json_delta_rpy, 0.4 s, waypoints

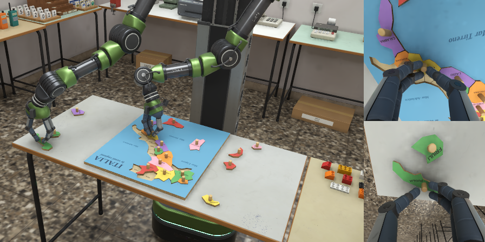R 600 -532 30, 11 7 -99, -18 98 5, 16, tips 0 -17 146, 12 16 147, -12 16 147. L 382 -154 34, -2 -3 -100, 42 91 -4, 3, tips 0 11 145, 12 -12 147, -12 -7 146. Base. Camera 1589 337 828, -83 -25 -49, -33 94 6

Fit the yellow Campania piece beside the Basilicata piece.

{"right": {"position": {"x": -0.2, "y": 0.2, "z": -0.4}, "grip": 0.04, "thumb": {"thumb_x": 0.0, "thumb_y": 5.0, "thumb_z": 0.0}, "index": {"index_x": 0.0, "index_y": -5.0, "index_z": 0.0}, "middle": {"middle_x": 0.0, "middle_y": -5.9, "middle_z": 0.0}}, "left": {"position": {"x": -0.3, "y": 0.3, "z": -1.2}, "thumb": {"thumb_x": 0.0, "thumb_y": 1.4, "thumb_z": -0.1}, "index": {"index_x": 0.0, "index_y": -0.6, "index_z": 0.0}, "middle": {"middle_x": 0.0, "middle_y": -1.1, "middle_z": 0.0}}}
